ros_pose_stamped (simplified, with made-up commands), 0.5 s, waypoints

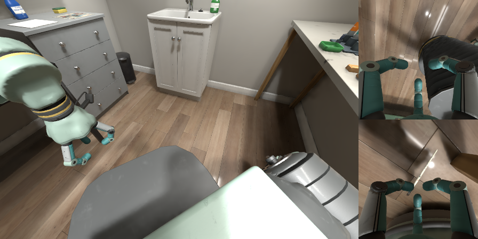R -26 -398 81, 0 1 -100, -73 68 0, 22, tips 0 -18 133, 17 9 132, -17 8 132. L 378 97 718, 0 0 -100, -1 -100 0, 46, tips 0 31 133, 27 -15 133, -27 -15 132. Base. Head -28 48. Camera 92 -38 1054, 59 -31 -74, -47 -88 0
right_pose: {position: {x: -0.0261, y: -0.3982, z: 0.0808}, orientation: {x: -0.397, y: 0.918, z: 0.003, w: 0.002}}
right_gripper: {position: 0.0220}
right_thumb: {thumb_x: 0.0000, thumb_y: -0.0184, thumb_z: 0.1328}
right_index: {index_x: 0.0174, index_y: 0.0087, index_z: 0.1325}
right_middle: {middle_x: -0.0173, middle_y: 0.0082, middle_z: 0.1322}
left_pose: {position: {x: 0.3780, y: 0.0967, z: 0.7176}, orientation: {x: -1.000, y: 0.004, z: 0.001, w: 0.001}}
left_gripper: {position: 0.0462}
left_thumb: {thumb_x: 0.0000, thumb_y: 0.0312, thumb_z: 0.1328}
left_index: {index_x: 0.0268, index_y: -0.0155, index_z: 0.1325}
left_middle: {middle_x: -0.0270, middle_y: -0.0155, middle_z: 0.1324}
base: {forward: 0.0000, left: 0.0000, turn_left: 0.000}
head: {pan: -0.487, tilt: 0.837}

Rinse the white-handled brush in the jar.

right_pose: {position: {x: -0.0425, y: -0.3994, z: 0.0324}, orientation: {x: -0.397, y: 0.918, z: 0.002, w: 0.001}}
right_gripper: {position: 0.0236}
right_thumb: {thumb_x: 0.0000, thumb_y: -0.0193, thumb_z: 0.1330}
right_index: {index_x: 0.0174, index_y: 0.0094, index_z: 0.1325}
right_middle: {middle_x: -0.0173, middle_y: 0.0089, middle_z: 0.1322}
left_pose: {position: {x: 0.3781, y: 0.0968, z: 0.7175}, orientation: {x: -1.000, y: 0.004, z: 0.001, w: 0.001}}
left_gripper: {position: 0.0459}
left_thumb: {thumb_x: 0.0000, thumb_y: 0.0309, thumb_z: 0.1330}
left_index: {index_x: 0.0262, index_y: -0.0155, index_z: 0.1329}
left_middle: {middle_x: -0.0264, middle_y: -0.0154, middle_z: 0.1327}
base: {forward: 0.0000, left: 0.0002, turn_left: 0.000}
head: {pan: -0.488, tilt: 0.838}
